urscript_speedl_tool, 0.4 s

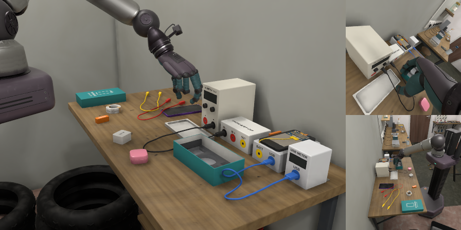R 40 275 900, 9 99 10, 76 0 -65, 40, tips 15 19 125, 23 74 126, 6 73 126, -10 41 66, -22 39 59. Base. Camera 408, 0 35 94, 100 0 0

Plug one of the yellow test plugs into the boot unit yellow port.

speedl(in_tool([0.047, -0.235, 0.007, 0.07, -0.05, -0.47]), a=5)
rq_move(203)
set_thumb([0.001, 0.014, -0.001])
set_index([0.000, -0.012, -0.001])
set_middle([0.000, -0.010, -0.001])
set_ring([0.000, 0.000, 0.000])
set_little([0.000, 0.000, 0.000])
set_base([0.000, 0.000, 0.000])
